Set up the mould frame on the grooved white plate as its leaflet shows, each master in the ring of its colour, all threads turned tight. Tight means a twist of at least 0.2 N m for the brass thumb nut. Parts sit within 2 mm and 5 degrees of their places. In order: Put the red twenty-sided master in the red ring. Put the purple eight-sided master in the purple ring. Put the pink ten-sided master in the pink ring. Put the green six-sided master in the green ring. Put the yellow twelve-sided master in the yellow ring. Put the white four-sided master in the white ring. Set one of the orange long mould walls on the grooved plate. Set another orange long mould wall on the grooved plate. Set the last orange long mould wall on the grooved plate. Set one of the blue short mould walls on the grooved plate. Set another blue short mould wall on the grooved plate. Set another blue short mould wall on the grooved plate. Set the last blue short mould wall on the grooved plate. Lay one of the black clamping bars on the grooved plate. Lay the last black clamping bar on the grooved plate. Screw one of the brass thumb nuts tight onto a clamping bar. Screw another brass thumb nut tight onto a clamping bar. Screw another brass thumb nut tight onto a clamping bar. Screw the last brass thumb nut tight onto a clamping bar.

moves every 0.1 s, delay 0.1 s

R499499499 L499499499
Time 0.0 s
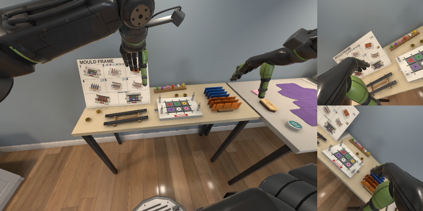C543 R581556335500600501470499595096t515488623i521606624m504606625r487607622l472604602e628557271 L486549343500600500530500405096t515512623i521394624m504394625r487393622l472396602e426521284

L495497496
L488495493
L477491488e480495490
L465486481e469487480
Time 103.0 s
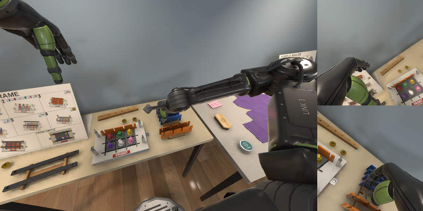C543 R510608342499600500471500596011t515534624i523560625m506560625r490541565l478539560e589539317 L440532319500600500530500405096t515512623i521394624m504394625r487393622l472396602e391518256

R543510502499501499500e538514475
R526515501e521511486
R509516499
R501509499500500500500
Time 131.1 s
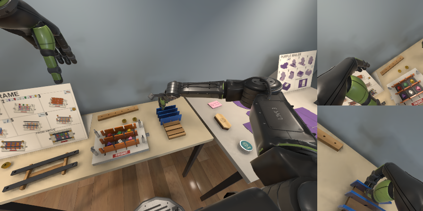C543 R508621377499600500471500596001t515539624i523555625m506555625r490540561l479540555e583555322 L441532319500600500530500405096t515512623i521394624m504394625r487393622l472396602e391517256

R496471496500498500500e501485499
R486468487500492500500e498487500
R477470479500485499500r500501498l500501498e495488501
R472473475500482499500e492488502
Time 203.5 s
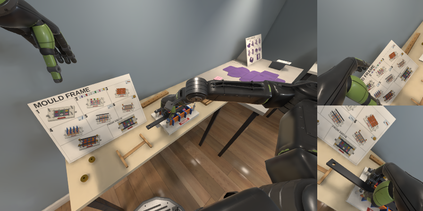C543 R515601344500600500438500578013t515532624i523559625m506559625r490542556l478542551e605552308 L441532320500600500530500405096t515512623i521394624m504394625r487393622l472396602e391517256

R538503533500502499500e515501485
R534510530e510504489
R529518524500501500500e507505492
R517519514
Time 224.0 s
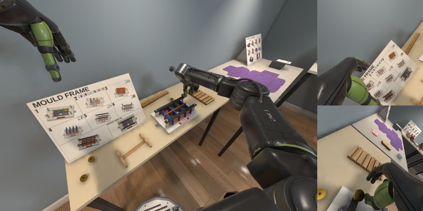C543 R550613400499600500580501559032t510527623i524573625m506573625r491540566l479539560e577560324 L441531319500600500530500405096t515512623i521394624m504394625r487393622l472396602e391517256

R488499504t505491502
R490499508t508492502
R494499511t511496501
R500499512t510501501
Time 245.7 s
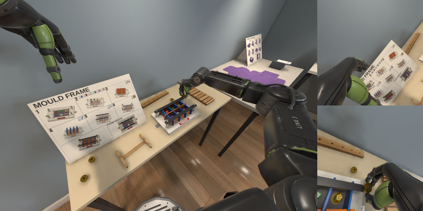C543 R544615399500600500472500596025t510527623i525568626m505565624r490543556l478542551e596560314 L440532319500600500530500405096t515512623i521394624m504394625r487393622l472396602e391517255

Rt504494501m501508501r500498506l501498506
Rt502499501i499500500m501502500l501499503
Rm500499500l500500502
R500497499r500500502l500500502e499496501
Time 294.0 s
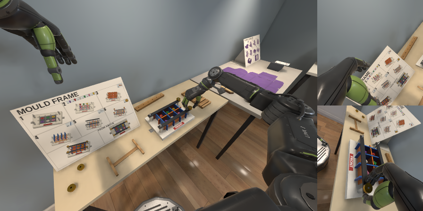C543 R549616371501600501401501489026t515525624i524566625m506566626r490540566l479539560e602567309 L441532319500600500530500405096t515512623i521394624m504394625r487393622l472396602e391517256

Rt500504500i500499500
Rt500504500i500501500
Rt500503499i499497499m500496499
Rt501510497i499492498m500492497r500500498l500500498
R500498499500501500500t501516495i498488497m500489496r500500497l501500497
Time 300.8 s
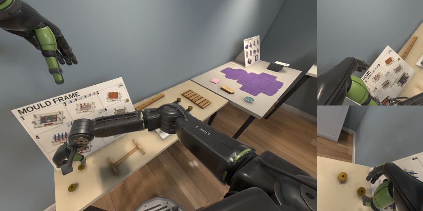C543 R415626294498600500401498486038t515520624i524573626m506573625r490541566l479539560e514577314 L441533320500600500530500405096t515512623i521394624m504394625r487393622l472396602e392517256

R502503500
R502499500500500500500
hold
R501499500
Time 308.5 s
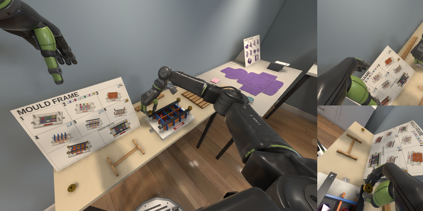C543 R490613358501600501411501455019t515528625i524562625m506563625r490543556l478541551e568570325 L441533319500600500530500405096t515512623i521394624m504394625r487393622l472396602e391518255

R500501499
hold
hold
hold
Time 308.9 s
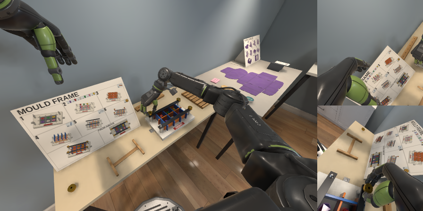C543 R490614358501600501411501455019t515528625i524562625m506563625r490543556l478541551e568570325 L441533319500600500530500405096t515512623i521394624m504394625r487393622l472396602e391518255

R500501499t500512497
R501503499
R501503499
R501502499500503500500
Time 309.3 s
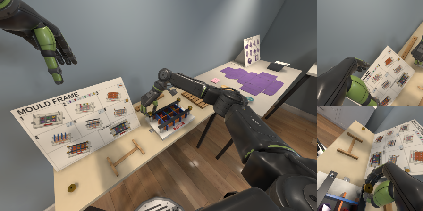C543 R490615358501600501411501455019t515529625i524562625m506563625r490543556l478541551e568571325 L441533319500600500530500405096t515512623i521394624m504394625r487393622l472396602e391518255

R500501500501521500500
R500500500501541500500
R501500500501545501500e532493492
R501500500501542501500
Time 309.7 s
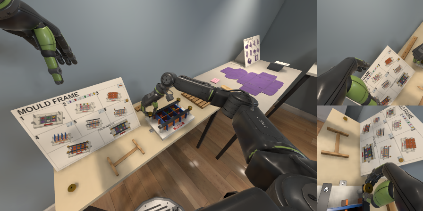C543 R490615358501600501400501494019t514529624i524562625m506563625r490543556l478541551e575571323 L441533319500600500530500405096t515512623i521394624m504394625r487393622l472396602e391518256

R501500500500540501500
R501500500500540501500e507507496
R500500499500540500500e499523496
R501500500501545500500e489528498
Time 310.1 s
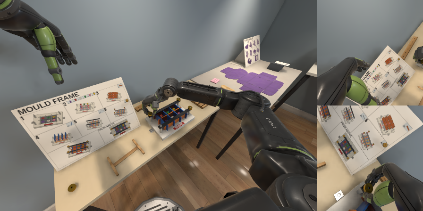C543 R490615358500600501415500552019t514529624i524562625m506563625r490543556l478541551e583569321 L441533320500600500530500405096t515512623i521394624m504394625r487393622l472396602e391518256

R501499500501548500500
R501499500501534500500
R501499500500514500500
Rt503511497i499495499
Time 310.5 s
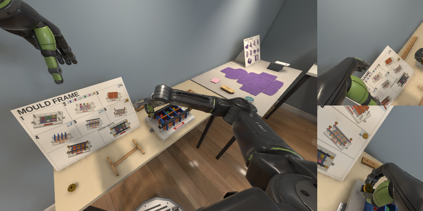C543 R490615358500600501454499589019t514529624i524562625m506563625r490543556l478541551e577577321 L441532320500600500530500405096t515512623i521394624m504394625r487393622l472396602e391517256

hold
Rt502510497i499496499m500495498
R501498499t500504499i500498499m500498499
R500498498499500500500t499499500i500500499m500501500
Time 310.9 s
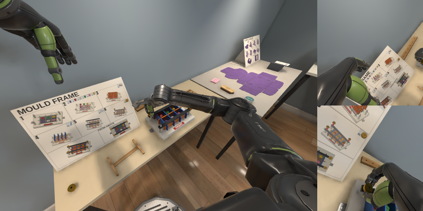C543 R490615358500600501455499589019t516529624i524562625m506563625r490543556l478541551e576577321 L441532319500600500530500405096t515512623i521394624m504394625r487393622l472396602e391517256

Rt499497500i500502500m500503500
R500498499t499495500i500504500m500504500
R494497503t500491500i500510500m500509500r500499504l500500502
R486498509t500494500m500507500r500499503l500499503
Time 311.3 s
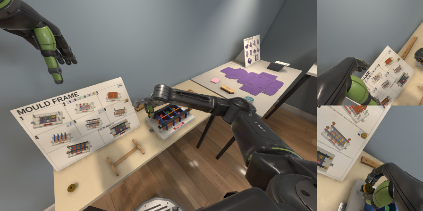C543 R489615358500600500455500590027t514525624i524566625m506568625r490543556l478541551e576577321 L441532319500600500530500405096t515512623i521394624m504394625r487393622l472396602e391517256

R484499510r500498507l501498506
R487499509r500499504l500499504
R492498511t501506499
R497498513t500508499r500500502l500500502
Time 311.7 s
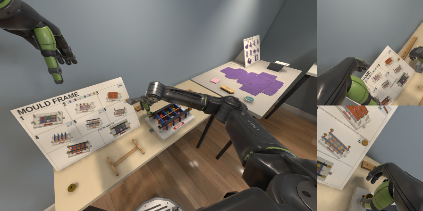C543 R483615362500600499455501589044t516514625i524574625m506573625r490541562l478540556e570577323 L441532320500600500530500405096t515512623i521394624m504394625r487393622l472396602e391517256

R504499513t498509499
R508499511t496508499r500500502
R512499507r500500502l501500501
R515499503t493502500l501500501
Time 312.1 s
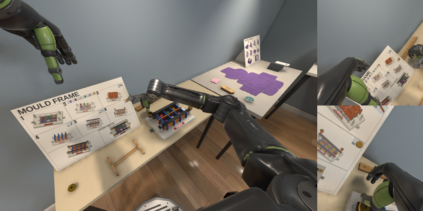C543 R484615367500600500455500590034t518525624i524574625m506573625r490541564l478539558e569577323 L441533319500600500530500405096t515512623i521394624m504394625r487393622l472396602e391517256

R514500497t495499500
R512500492t496495501l500500501
R508500488t497492501
R504499486t499489502
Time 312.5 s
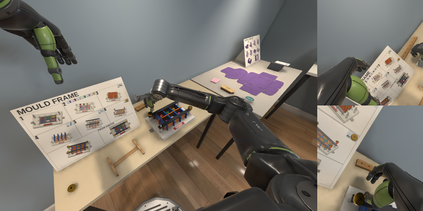C543 R489615366500600500456500590029t512530623i524574625m506573625r490541566l479539559e573577322 L441532319500600500530500405096t515512623i521394624m504394625r487393622l472396602e391517255

R498499485t502488502
R493500486t504488502
R488500490t507492501
R486499495t509497501e488498504
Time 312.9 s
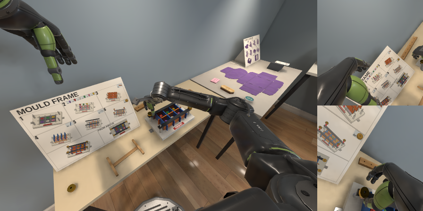C543 R488615361500600500455500589043t510516625i524574625m506573625r490541566l478539559e574578322 L441532319500600500530500405096t515512623i521394624m504394625r487393622l472396602e391517256

R487499501t506501500
R489499506t504504500
R494499509t502505500
R498498511t500506499
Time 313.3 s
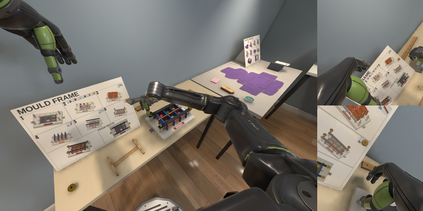C543 R483615362500600500455500589044t518515625i524574625m506573625r490541566l478539559e570577323 L441532319500600500530500405096t515512623i521394624m504394625r487393622l472396602e391517256

R503499511t498505499
R507499510t496505499
R512500506t494504500
R515500503t491502500
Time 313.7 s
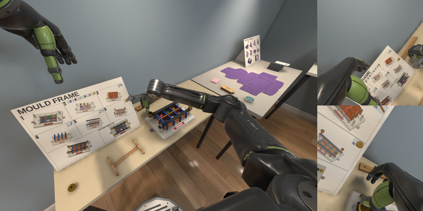C543 R484615367500600500455500589037t522522624i524574625m506573625r490541566l478539559e569577323 L441532319500600500530500405096t515512623i521394624m504394625r487393622l472396602e392517256

R516500498t490499500
R514500492t491495500
R510500488t493491501
R504500485t496488502
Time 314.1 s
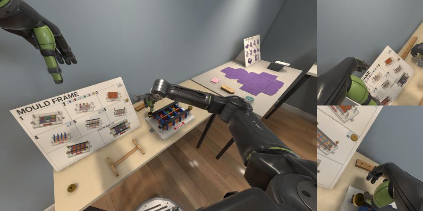C543 R489615366500600500456500590029t512529623i524574625m506573625r490541566l478539559e573577322 L441532319500600500530500405096t515512623i521394624m504394625r487393622l472396602e391517255

R498500485t500488502
R493500486t503489501
R489501490t506492501
R487500494t508497501
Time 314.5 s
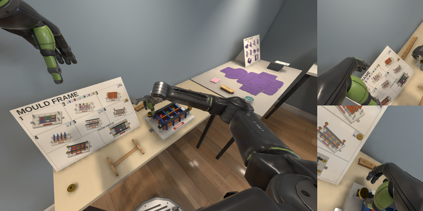C543 R488615361500600500455500589043t508515624i524574625m506573625r490541566l478539559e574577322 L441532319500600500530500405096t515512623i521394624m504394625r487393622l472396602e391517256

R488500500t507502500
R490499505t506505500
R494499509t503506500
R498499511t501508500e495495502
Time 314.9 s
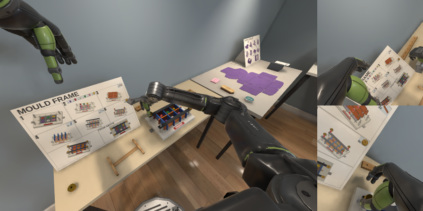C543 R483615362500600500455500589045t518513625i524574625m506573625r490541566l478539559e570578323 L441532320500600500530500405096t515512623i521394624m504394625r487393622l472396602e391517256

R503499511t499507500
R507499511t496507499
R511499507t494506499
R515499503t492503499
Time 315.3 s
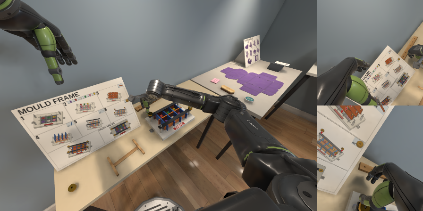C543 R484615367500600500455500589036t522522624i524574625m506573625r490541566l478539559e569577323 L441533319500600500530500405096t515512623i521394624m504394625r487393622l472396602e391518256

R515500497t491499500
R514501492t492496500
R510501488t494492501
R504500485t497488502
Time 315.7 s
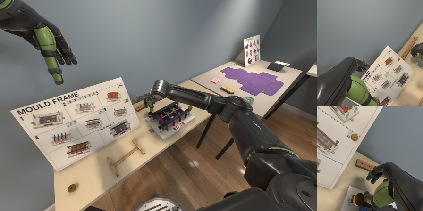C543 R489615366500600500456500590029t512530623i524574625m506573625r490541566l478539559e573577322 L441533319500600500530500405096t515512623i521394624m504394625r487393622l472396602e391518255

R499500485t501487502
R494500486t504488502
R496500485t507492501
R501500484t508497501
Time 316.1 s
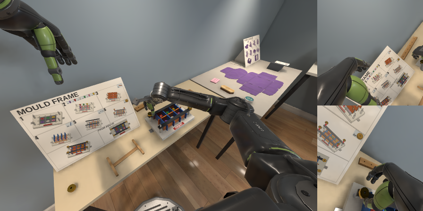C543 R488615361500600500455500589043t510516625i524574625m506573625r490541566l478539559e574577322 L441533319500600500530500405096t515512623i521394624m504394625r487393622l472396602e391518256

R504500489t504502500
R503499495t501505500
hold
hold
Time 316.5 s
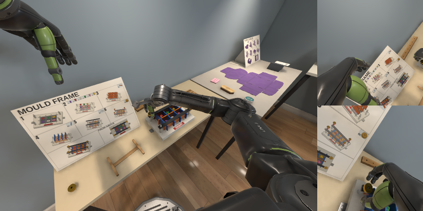C543 R490616358500600500455500589041t515518625i524574625m506573625r490541566l478539559e576578321 L441533319500600500530500405096t515512623i521394624m504394625r487393622l472396602e391518256

R492499505
R484500511
R484500511
R489499510t500503499
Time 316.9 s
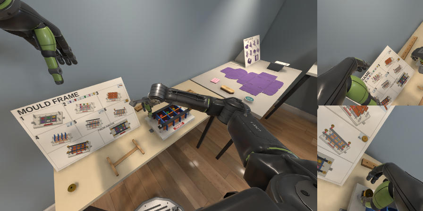C543 R485616361500600499455501589043t515515625i524574625m506573625r490541566l478539559e572578322 L441533319500600500530500405096t515512623i521394624m504394625r487393622l472396602e391518256

R494498511t500507499
R499499513t498509499
R505499512t497509499
R509499510t495508499
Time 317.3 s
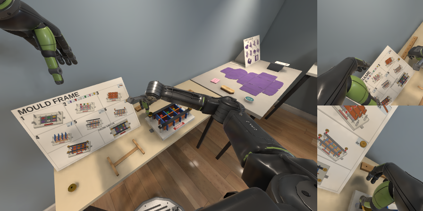C543 R483616365500600499455500589040t519519625i524574625m506573625r490541566l478539559e568578323 L441533320500600500530500405096t515512623i521394624m504394625r487393622l472396602e391518256

R513499507t493504499
R515499502e511496499
R515500496t495497500
R511500491t497495501
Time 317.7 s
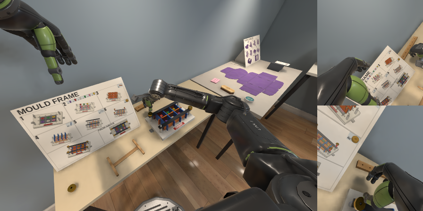C543 R487615367500600500455500590030t514528623i524574625m506573625r490541566l478539559e571577323 L441533319500600500530500405096t515512623i521394624m504394625r487393622l472396602e391517255

R506500488t499492501
R502499486t501492501
R497499486t503491501
R492499488t505491502
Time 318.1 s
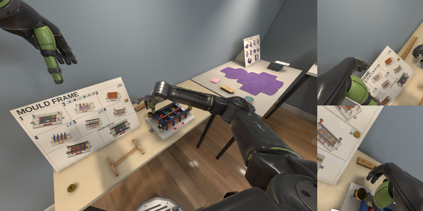C543 R490616363500600500455500589035t509523623i524574625m506573625r490541566l478539559e575577321 L441532319500600500530500405096t515512623i521394624m504394625r487393622l472396602e391517255

R488499491t507494501
R486499496t509499501
R486499502t508503500
R489499507t505506500
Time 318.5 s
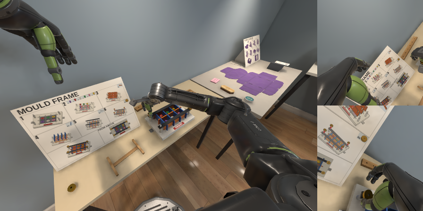C543 R485616361500600500455500589045t515513625i524574625m506573625r490541566l478539559e572578322 L441532319500600500530500405096t515512623i521394624m504394625r487393622l472396602e391517256

R494499510t502507500
R499499511t500506500
R504499511t498506500
R509499509t495504499
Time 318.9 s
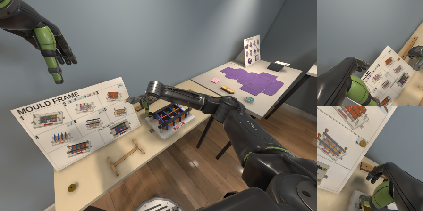C543 R483616365500600500455500589039t521520625i524574625m506573625r490541566l478539559e568577323 L441532319500600500530500405096t515512623i521394624m504394625r487393622l472396602e391517256

R513499506t494502499
R514500502t492500500
R514500496t492496500
R512501491t492493501
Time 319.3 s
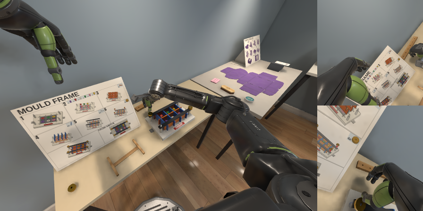C543 R487615368500600500456500590030t518528623i524574625m506573625r490541566l478539559e571577323 L441532319500600500530500405096t515512623i521394624m504394625r487393622l472396602e391517255

R509501487t494490501
R504501485t497487502
R497500485t501487502
R493500487t504490501
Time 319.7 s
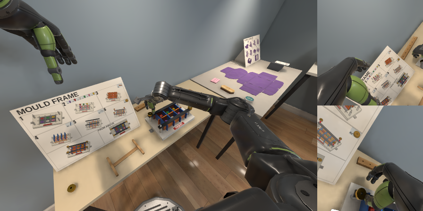C543 R490616363500600500456500590037t508521624i524574625m506573625r490541566l478539559e575578321 L441532319500600500530500405096t515512623i521394624m504394625r487393622l472396602e391517255

R494499492t506495501
Rt506499500
Rt504503500
Rt501506500
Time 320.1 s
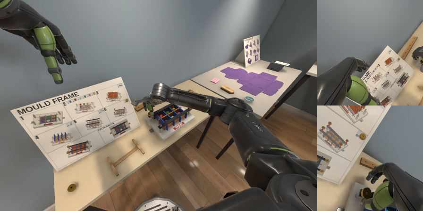C543 R488616361500600500455500589045t514514625i524574625m506573625r490541566l478539559e574578322 L441532319500600500530500405096t515512623i521394624m504394625r487393622l472396602e391517256

R499499499t500507500
R495499499t500507499e495497502
R490499500t501507499
R488499503t502508499
R489499507t502511499
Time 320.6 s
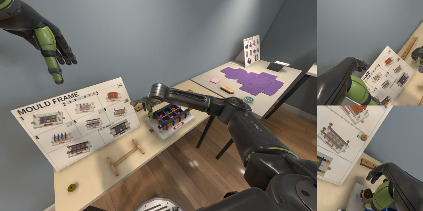C543 R486616361500600500455500589045t513514625i524574625m506573625r490541566l478539559e572578322 L441533320500600500530500405096t515512623i521394624m504394625r487393622l472396602e391518256

R493499511t501512499
R499499513t499512498
R505499512t497509499
R509499510
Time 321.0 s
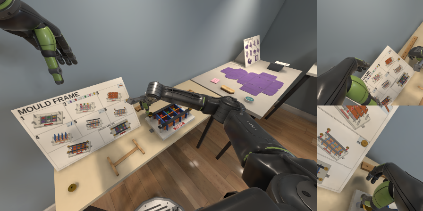C543 R483616365500600500455500589035t519523624i524574625m506573625r490541566l478539559e569578323 L441533320500600500530500405096t515512623i521394624m504394625r487393622l472396602e391518256

R511499505t497500500
R512499500t497497500
R511499496t499494501
R510500492t500491501
